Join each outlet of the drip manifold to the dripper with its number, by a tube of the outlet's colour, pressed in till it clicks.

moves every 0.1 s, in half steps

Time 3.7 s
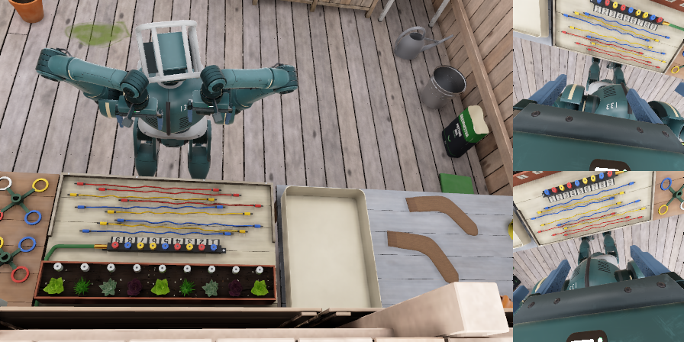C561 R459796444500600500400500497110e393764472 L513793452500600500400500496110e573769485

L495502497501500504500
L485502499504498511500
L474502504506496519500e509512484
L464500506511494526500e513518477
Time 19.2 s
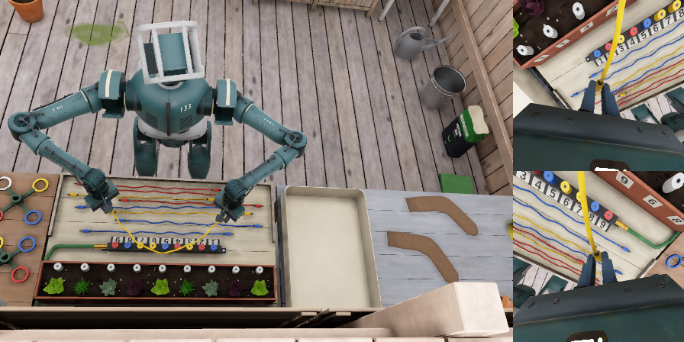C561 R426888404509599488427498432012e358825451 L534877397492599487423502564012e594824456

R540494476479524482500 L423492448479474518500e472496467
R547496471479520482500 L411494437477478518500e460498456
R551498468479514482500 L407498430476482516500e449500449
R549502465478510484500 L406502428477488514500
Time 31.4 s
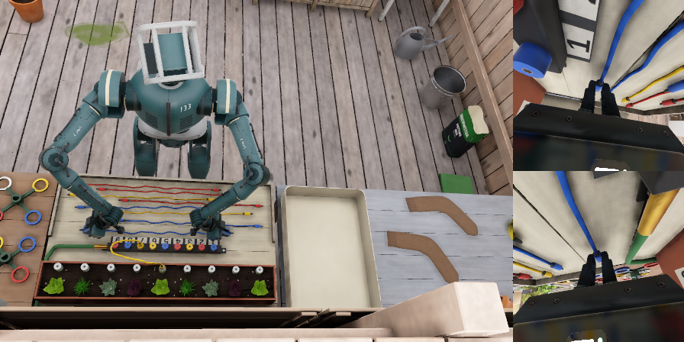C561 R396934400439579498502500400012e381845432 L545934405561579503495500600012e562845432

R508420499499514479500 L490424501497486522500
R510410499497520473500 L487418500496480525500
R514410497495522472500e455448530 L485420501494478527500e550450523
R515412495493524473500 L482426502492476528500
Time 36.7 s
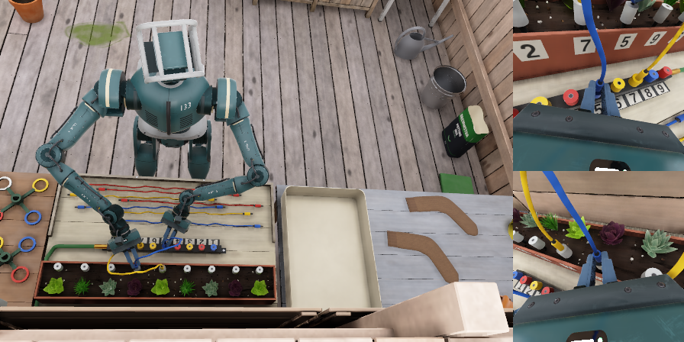C561 R456904356541559431414500449012e376851437 L480926386465558426410501544012e567865442

R500546500 L502540499
R498530501 L503528501e494498494
R498518501 L503518501e497490491
R498508501 L503506501e499486492
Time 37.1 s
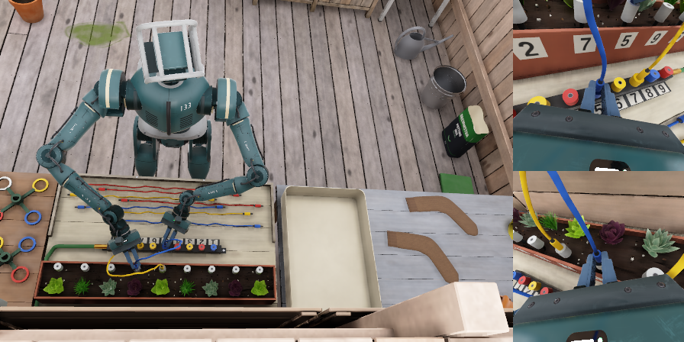C561 R456905356541560431414500449012e376851437 L480926385464557426410501544012e567866442

R498500501 L503498501e500486494
R498496501 L503496501
hold
hold
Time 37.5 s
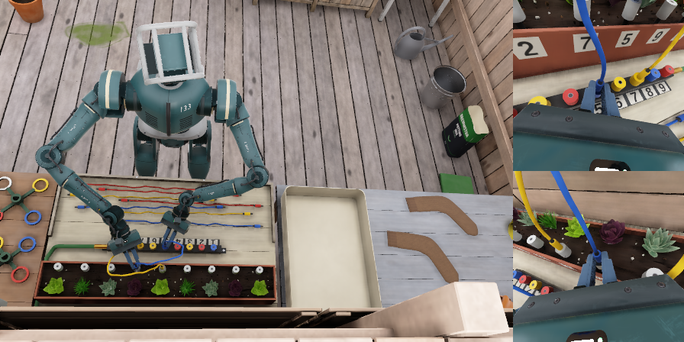C561 R456905356540562432414501449012e376850436 L480926385465560428410500544012e566864441

hold
R499496503
hold
R499496503500500500515 L503494501500498500515
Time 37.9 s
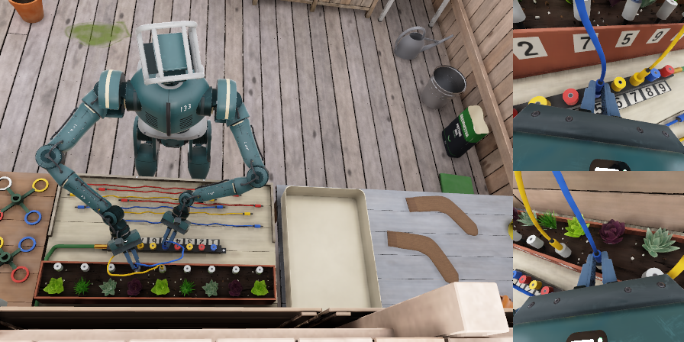C561 R456905356540562432414501449012e376850436 L480926385465560428410500544012e566864441

hold
L501496502500500500500
hold
R496494506 L503496508
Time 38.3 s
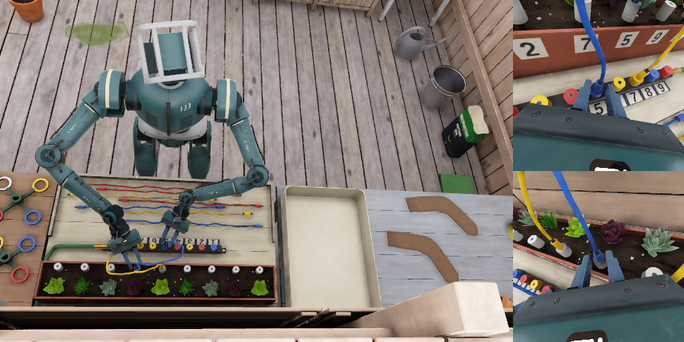C561 R456905356540562432414501449027e376850437 L480926386465560428410500544027e567864441

R489482516 L511486520
R484458528e471472514 L517474532
R484434535e464460518 L521464544
R487416538e463452521 L525458551
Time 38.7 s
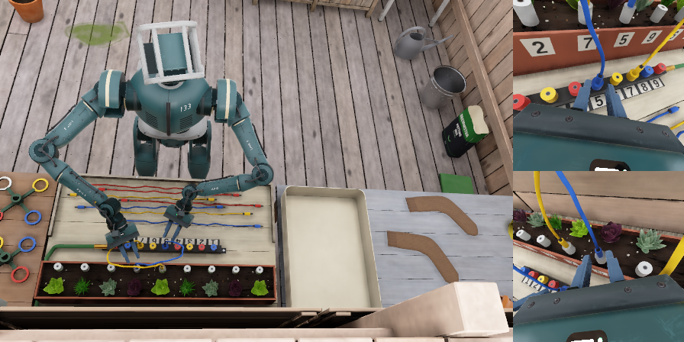C561 R453896361540562432414501449027e370845439 L483920392465560428410500544027e572862443

R492404539501500502500e468450519 L526458552501500497500
R497412554504498505500e476450516 L529460549503504495500
R499438578506494511500e473458522 L533462548507506489500
R498470600510490516500e472466524 L539466542509508484500
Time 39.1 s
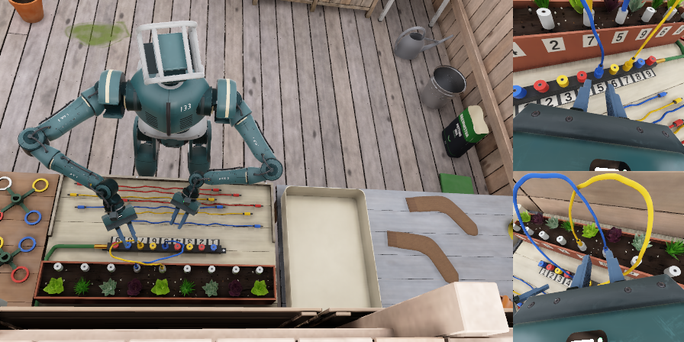C561 R452880371539563433414499449027e364835444 L488912401465562430411502545027e580855446

R494498608511488521500e477478520 L542474537514512478500
R494518595515486525500 L549484528517514475500
R494530576516484528500 L556492521518516473500
R492536558519482532500 L562500515520516470500
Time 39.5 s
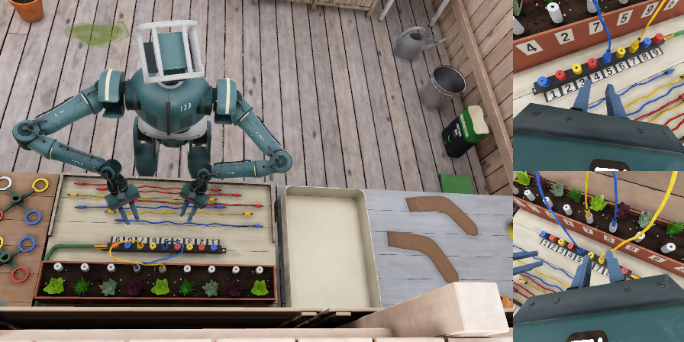C561 R450880393533576444421489439027e361831447 L500907409471576441417512555027e587843449

R492536545519482532500 L563504511520516470500
R492536534519482532500 L562508509520516470500e518448511
R492536528517482532500e529484473 L564508508520518470500
R491536524517482532500e531480473 L563508506521518470500
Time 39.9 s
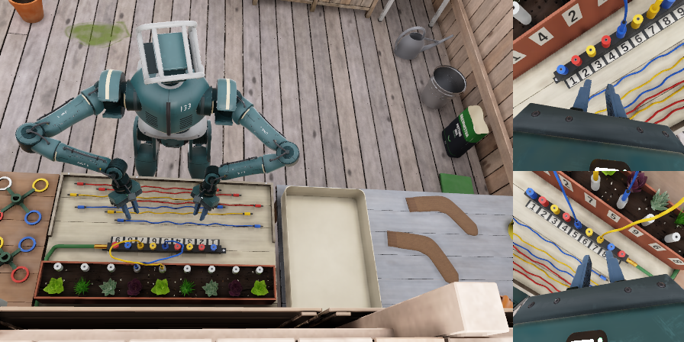C561 R449888401520589459434481427027e366828442 L513909411483588456429520567027e591833452

R491534522517482532500 L563510506521516470500
R489536518519484532500 L563512506520516470500
R491538518519484532500 L563512504520518470500
R491538516516482530500 L563512504519518468500
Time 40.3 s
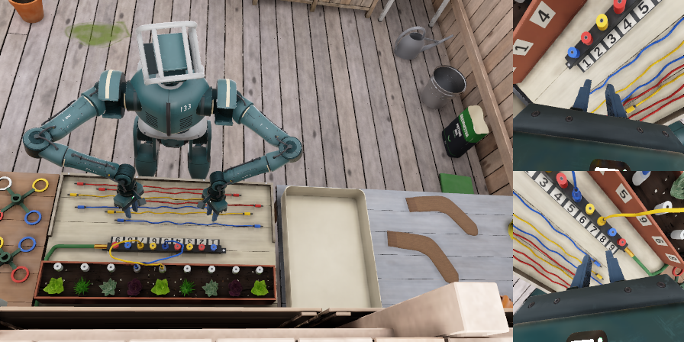C561 R446895405502596472449477417027e373826436 L526911413498596471443523579027e592828453

R490536514516482530500 L563512504519516468500e488480489
R490538514519484532500 L563512504519516468500
R492538513517484532500 L565514504520518470500e497504497
R492538513516482530500 L565516504521518470500e496516495
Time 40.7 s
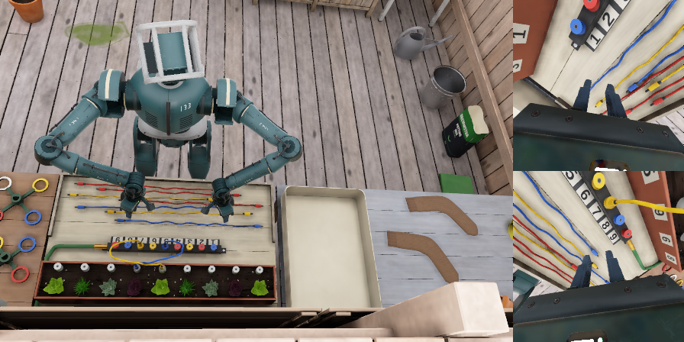C561 R444903408483597484465479409027e383827430 L540914414517597484459522588027e590826452

R489536512516482530500 L565516504521516470500
R489538512516482530500 L562516502519516468500e492510490
R488542515517482532500 L563518504519518468500e496518493
R490540514519484532500 L563518504520518470500e493520492
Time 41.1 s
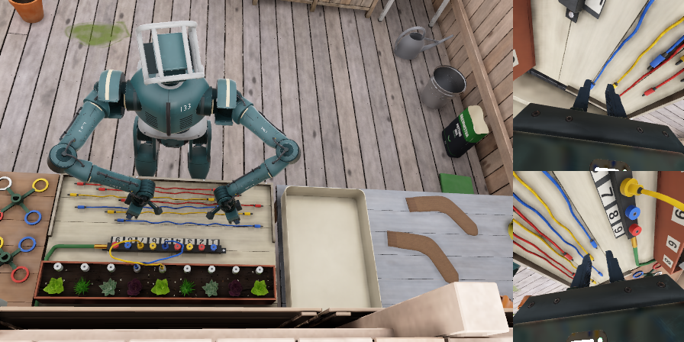C561 R442912411463592492483484403027e394830425 L553917415538592495475516596027e589829450

R489542512516484530500 L563520504518516471500e493524492
R487546511516484528500 L558526504518516471500e492530490
R484546510515484527500 L551530502516516473500
R485544507514486523500 L540532501513512477500e489538491
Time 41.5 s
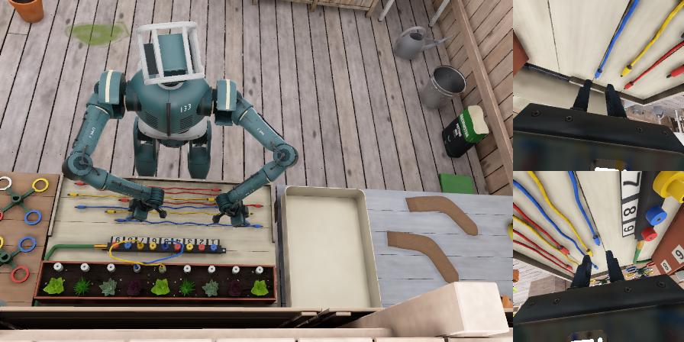C561 R439921414444583497497495400027e405837423 L566923416555583501489506599027e588834448

R486542503510490518500 L530536501511510482500e492538494
R488538502506494513500 L520536502509506489500e486528490
R489528499503496508500 L511526501504504492500
R493514498 L504512501501502496500
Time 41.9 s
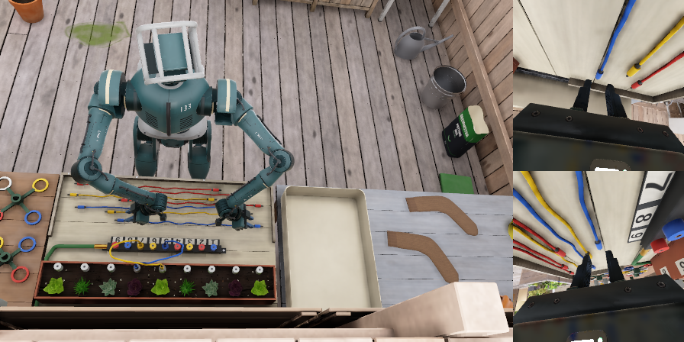C561 R437929414436577498502500400027e411842423 L571929416564577503495500600027e585840446

R498506501501498502500 L503506501
R500502500
L500502500
hold
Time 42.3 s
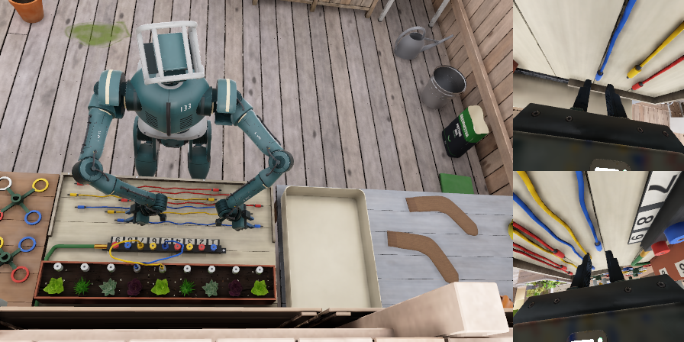C561 R436930414435576498503500400027e411843423 L571930416564577503495501600027e585841446

hold
hold
R491512499 L508512499502504499500
R480524498 L517524501502506499500e508518510
R476530497500502500500 L522530503500506500500e515530520
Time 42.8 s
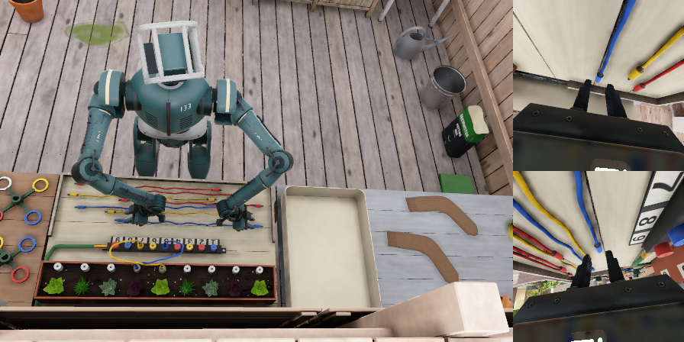C561 R434932414435576498503500400027e410844423 L573933416565576502497500600027e585842447

R477530499 L524530503e512526517
R479526501 L523526501e508512510
R481522500 L518522498
R487516498 L513516500
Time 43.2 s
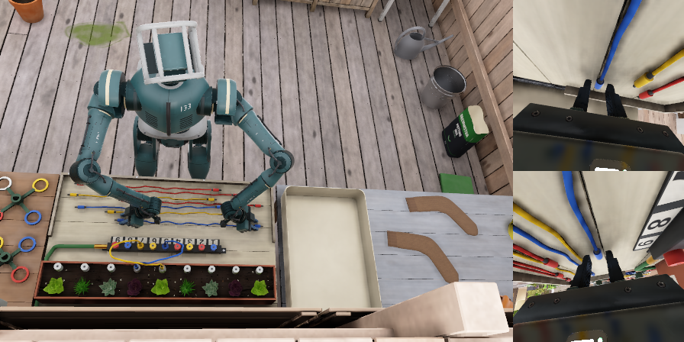C561 R430938414435576499502500400027e408847424 L577938416564577501499500600027e587846449

R492510501 L509510501
L504504501
R500502500
hold
R500500500500500500473 L500500500500500500473
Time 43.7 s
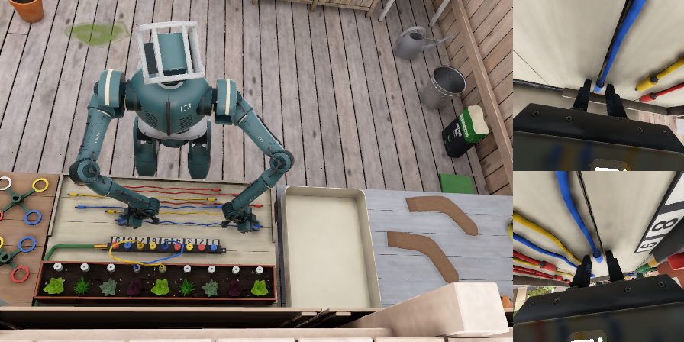C561 R429939414435576499502500400027e408848424 L578940416564576501499500600027e587847450

hold
hold
hold
hold
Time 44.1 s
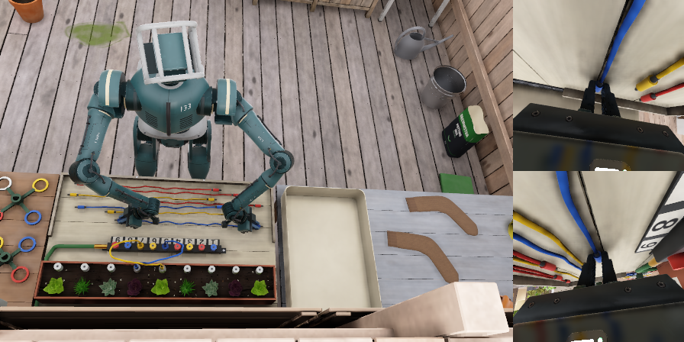C561 R429939414435576499502500400012e408848424 L578940416564576501499500600012e587847450

hold
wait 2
R500484500501502496500 L496482499499498504500
R497462499501504489500 L489462499499496511500
R493436498499510484500 L481436500499490517500
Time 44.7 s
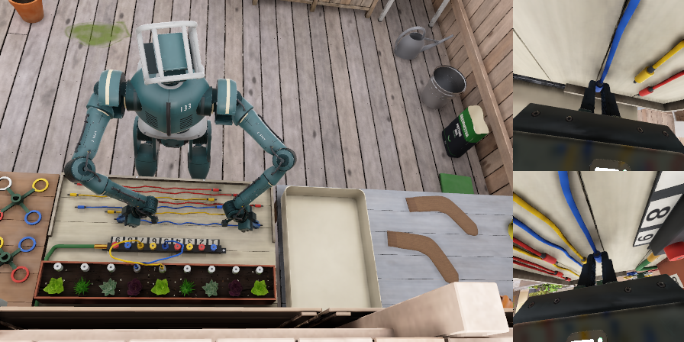C561 R428934413439580500500500400012e404845424 L577934416560580502497500600012e589844451

R491418497497514478500e434436510 L472420499499486522500
R487408494496520474500e422428518 L461416496496480525500
R484406491495524472500 L453420497492476528500
R484410489495526472500 L448426496492474528500e516468518
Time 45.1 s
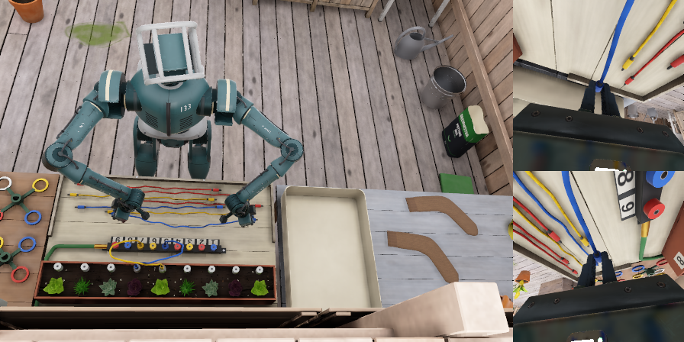C561 R426914412456590505485498401012e388831428 L568917416544590506481503598012e595837457

R483412487493526473500 L447430492492472528500
R482420485491526473500 L445438493492472528500
R482422483491526473500 L443442494490472527500
R480424484491528473500 L441444494489472525500
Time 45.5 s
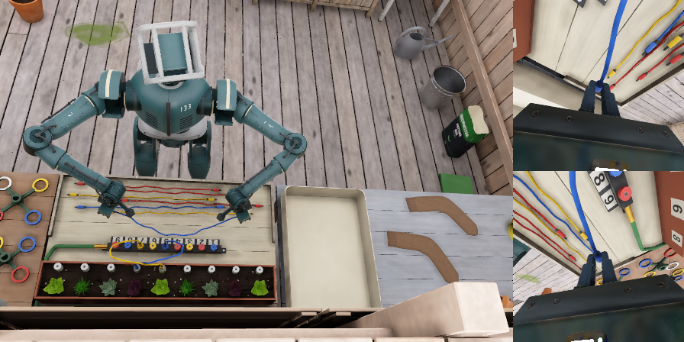C561 R422897408476597505465497406012e372823437 L557904414524597506461504592012e597832459

R479430482492528475500 L436448492489472525500
R478436478490528476500e453482547 L430452492489472525500
R475442477488528477500e460484545 L425458489487472525500
R472450473486528477500 L418462489487470523500
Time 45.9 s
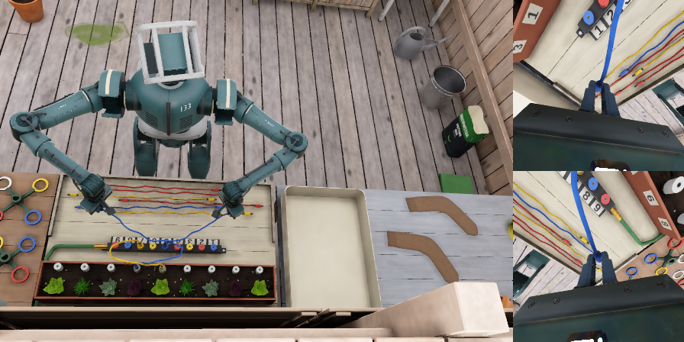C561 R417883404495600501446498416012e362819448 L541894412506600500442503581012e596829459

R470458472487528479500 L411468487486470522500
R468466467485530480500 L403474486485470520500
R466476463485530482500 L396480484485468518500e468492460
R465484459484528484500 L391486482482470516500e451492449
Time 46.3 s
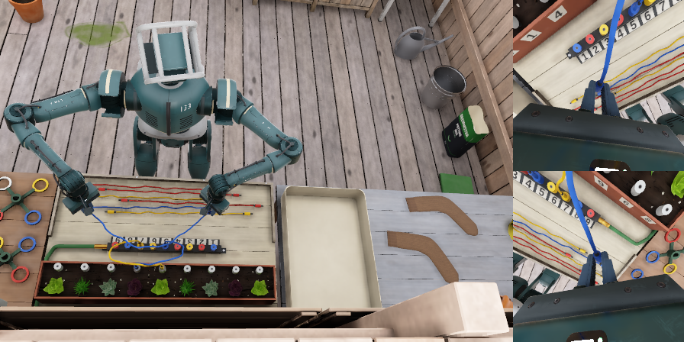C561 R410877396508599490429498430012e355820456 L520888408493599489424502565012e591828452

R464490455484526484500 L387490479482474515500e446498446
R463494451482522485500 L385494477482478515500e435500444
R463496447482518485500 L387496472482480515500
R464496442482514485500 L389496470482484515500
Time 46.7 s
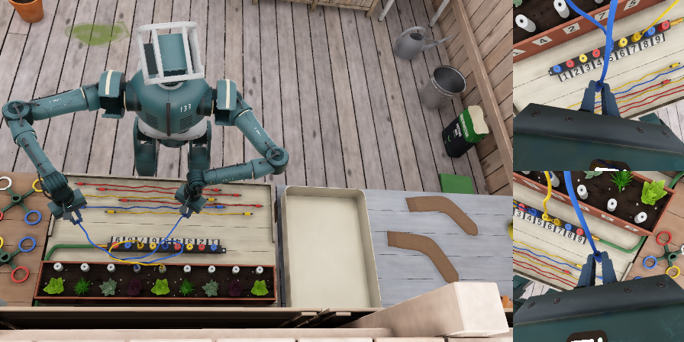C561 R402876386517596476419499442012e351823461 L496887403486596474415502552012e577828440

R465498440481512487500e494502508 L388498468482488515500
R465500438481510487500 L389500465481492513500
R463500434481506487500 L391504463480494511500
R465506432481504487500 L390506461480496511500
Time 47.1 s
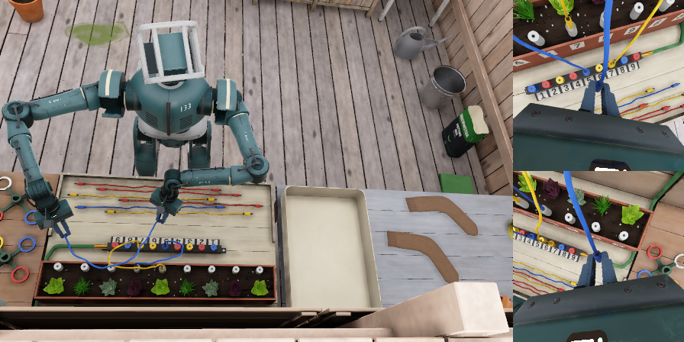C561 R395876372524590463415500447012e351825462 L472887395480590461412501547012e559830430

R466508431480504490500 L391510458479496511500e409518474
R467514433479504488500e504508492 L395518457479496511500e411520481
R468520435478504486500e505522490 L398530460477498512500e414532489
R473536444477502487500e504532492 L413552466475498513500e425546496
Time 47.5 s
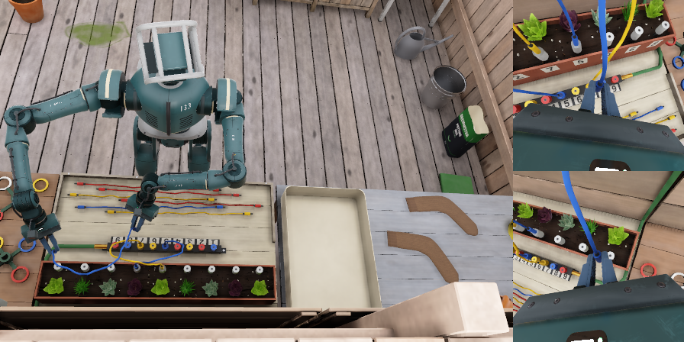C561 R388880358531580449414500449012e352828459 L450892387474580447411500545012e540835426

R478550454477502487500 L432576472475498513500
R485556473477502489500 L460586480477498512500
R492558488482502489500 L484590491480500511500
R497550497484500491500 L499580496484500508500
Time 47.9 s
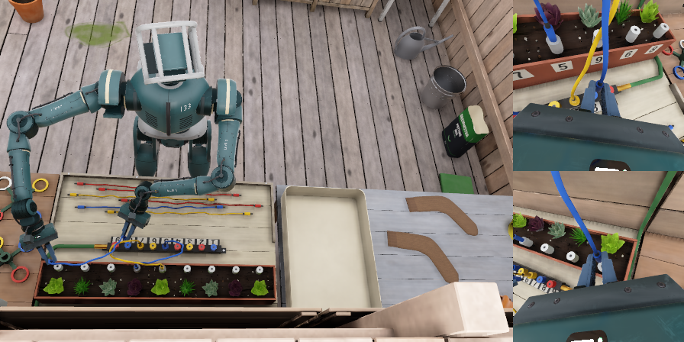C561 R385892353536569438414500450012e352836459 L442910384468569435410500544012e531849427

R500540500489500493500 L504564499489500504500e497544511
R501528502492500496500 L502544499492500503500e496526508
R501520502 L502528499
R502510499497500499500 L502516499498500501500
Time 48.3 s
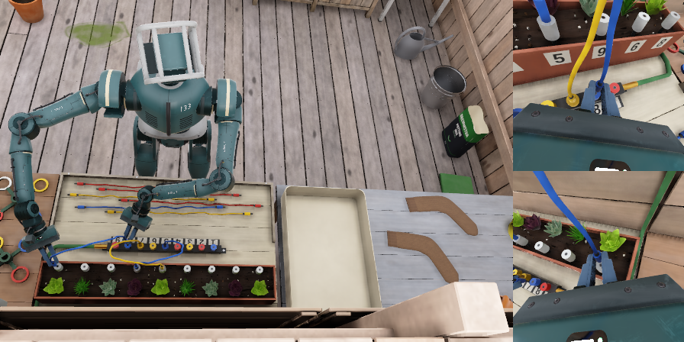C561 R385897353538565434414500450012e351840460 L442918384467565432410500544012e531856429

R502504499 L502508499498500501500
R502502499
hold
R500500500 L500500500
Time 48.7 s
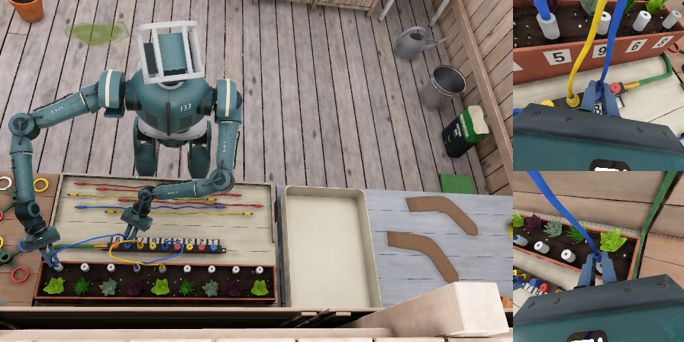C561 R385898353538565434414500450012e352840460 L442919384466564431410500544012e531857430

hold
hold
hold
hold
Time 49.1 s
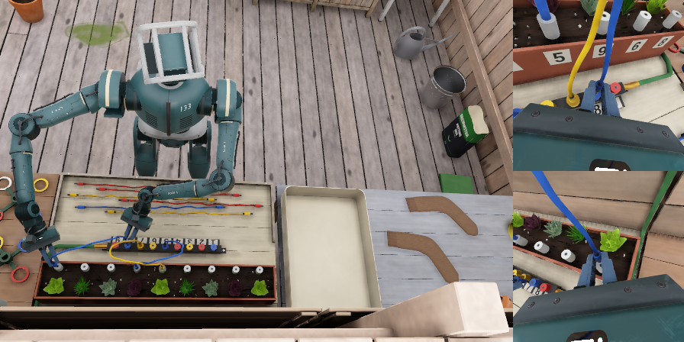C561 R385898353538565434414500450012e352840460 L442919384467564431410500544012e531857430

hold
hold
R499506503497500499500 L500506500496500501500
R499510504497500497500 L499510503495500504500
R499512504497500497500 L499512503495500504500
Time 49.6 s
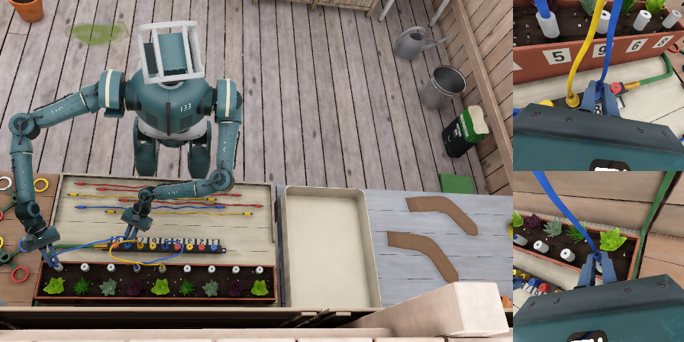C561 R385899354539563433414500450012e351841461 L442920384466563430410500544012e531858430

R499510504497500497500 L501508502
R499510503 L502508499498500501500
R498510501 L500508500
R500512500 L500510500
